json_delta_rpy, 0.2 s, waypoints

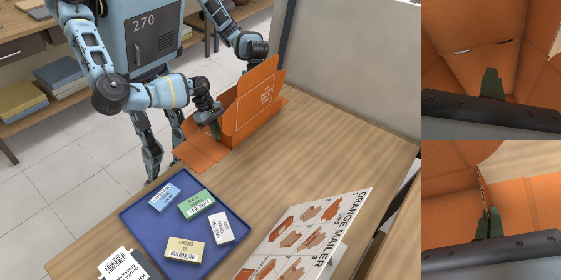R 474 -50 816, 51 1 -86, 2 -100 0, 2. L 451 176 843, 22 -32 -92, 89 -32 33, 0. Base. Camera 965 -615 1582, -47 50 -73, 72 69 0

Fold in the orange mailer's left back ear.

{"right": {"position": {"x": -1.1, "y": -2.4, "z": -6.9}, "rotation": {"roll": -0.1, "pitch": 1.1, "yaw": -0.3}, "grip": 0.00}, "left": {"position": {"x": 1.0, "y": 26.7, "z": 3.7}, "rotation": {"roll": 0.1, "pitch": -5.8, "yaw": -6.0}}}
